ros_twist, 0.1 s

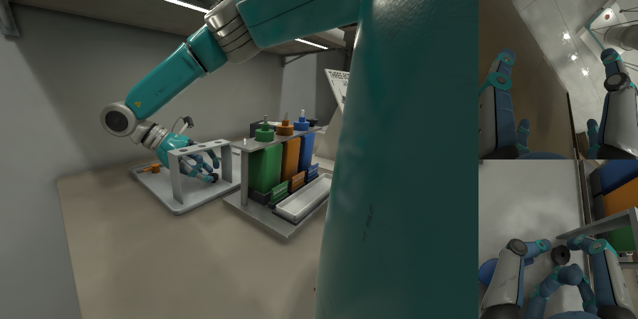R 406 -413 27, -62 -47 -63, -62 79 2, 39, tips 0 -21 123, 24 0 123, 0 31 123, 17 0 79. L 359 397 277, 0 0 -100, 0 -100 0, 126, tips 0 73 123, 73 0 123, 0 -73 123, -73 0 123. Base. Head -60 20. Camera 124 -80 222, 47 -81 -35, -86 -51 0

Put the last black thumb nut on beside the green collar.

right_twist: {linear: {x: -0.013, y: -0.003, z: -0.020}, angular: {x: 0.00, y: 0.00, z: 0.00}}
right_gripper: {position: 0.039}
right_thumb: {thumb_x: 0.000, thumb_y: 0.000, thumb_z: 0.000}
right_index: {index_x: 0.000, index_y: 0.000, index_z: 0.000}
right_middle: {middle_x: 0.000, middle_y: 0.000, middle_z: 0.000}
right_ring: {ring_x: 0.000, ring_y: 0.000, ring_z: 0.000}
left_twist: {linear: {x: 0.000, y: 0.000, z: 0.000}, angular: {x: 0.00, y: 0.00, z: 0.00}}
left_gripper: {position: 0.126}
left_thumb: {thumb_x: 0.000, thumb_y: 0.000, thumb_z: 0.000}
left_index: {index_x: 0.000, index_y: 0.000, index_z: 0.000}
left_middle: {middle_x: 0.000, middle_y: 0.000, middle_z: 0.000}
left_ring: {ring_x: 0.000, ring_y: 0.000, ring_z: 0.000}
cmd_vel: {linear: {x: 0.000, y: 0.000}, angular: {z: 0.00}}
head: {pan: 0.00, tilt: 0.00}
